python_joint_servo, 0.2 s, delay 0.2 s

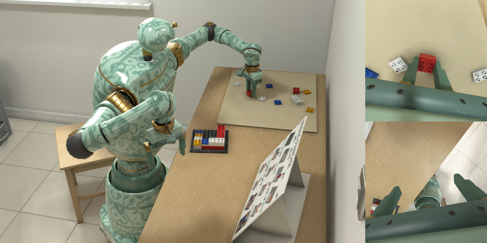R joints 152 79 -108 112 -130 148 -170, 404 -410 234, 0 0 -100, -55 -83 -1, 110. L joints 114 83 -104 114 -123 103 -130, 437 429 33, 0 0 -100, -79 61 0, 31. Torso joints 206. Base. Camera 971 -1417 1144, -37 74 -56, 91 42 -5
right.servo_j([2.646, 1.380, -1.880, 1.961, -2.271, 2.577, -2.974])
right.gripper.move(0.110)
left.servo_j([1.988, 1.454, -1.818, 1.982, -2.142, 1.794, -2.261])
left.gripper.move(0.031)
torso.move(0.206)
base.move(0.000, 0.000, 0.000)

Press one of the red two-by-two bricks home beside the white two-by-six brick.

right.servo_j([2.645, 1.379, -1.879, 1.961, -2.270, 2.576, -2.974])
left.servo_j([2.043, 1.384, -1.741, 2.110, -2.130, 1.939, -2.199])
left.gripper.move(0.020)
